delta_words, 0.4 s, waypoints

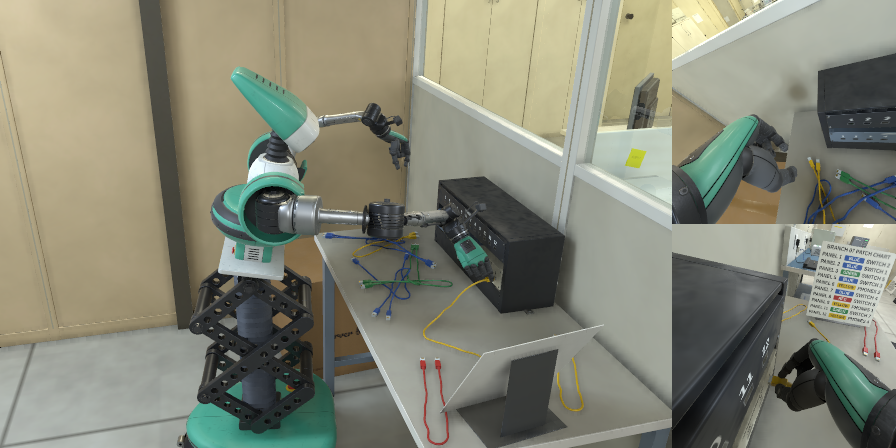R 458 913 1652, 47 88 7, 19 -3 -98, 0, tips 13 37 123, 16 59 125, 7 45 63, -10 43 56, -22 42 51. L 234 719 2120, 15 98 -16, -72 0 -70, 14, tips 15 -26 125, 15 -67 126, 7 -43 74, -10 -40 66, -21 -39 60. Base. Camera 1776, 0 41 91, 100 0 0

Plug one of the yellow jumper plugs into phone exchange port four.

R right 17 down 2 away 8 tipaway 3 cw 5t509528487i505469484m500500501r500500500l501499500 L right 1 down 1 tipaway 0 open 1t501500500i500500500m500500499r500500500l500500499
